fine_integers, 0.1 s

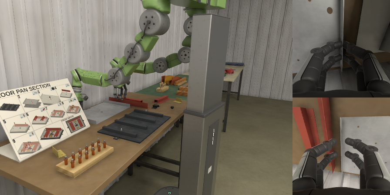R 547 -51 920, 3 -20 -98, -19 96 -20, 18, tips 18 -17 147, 18 17 147, -18 17 147, -18 -17 147. L 581 327 871, -4 20 -98, -17 96 20, 0, tips 18 7 145, 18 -4 145, -18 -3 144, -18 7 146. Base. Camera -545 1071 1352, 59 -76 -27, -79 -61 2
54697,-5128,92001,-2991,30957,-3197,1773,1842,-1695,14689,1842,1678,14682,-1842,1658,14672,-1842,-1658,14671,58140,32724,87097,2701,-30952,-3171,0,1844,660,14527,1842,-396,14458,-1842,-342,14433,-1842,703,14571,0,0,0

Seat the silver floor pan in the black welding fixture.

54672,-5047,92019,-2992,30956,-3212,1791,1842,-1649,14710,1842,1706,14607,-1842,1693,14683,-1842,-1693,14682,58062,33631,87280,2684,-30953,-3235,0,1842,-2265,12530,1842,3432,11373,-1842,3379,11438,-1842,-3522,11198,0,8,0
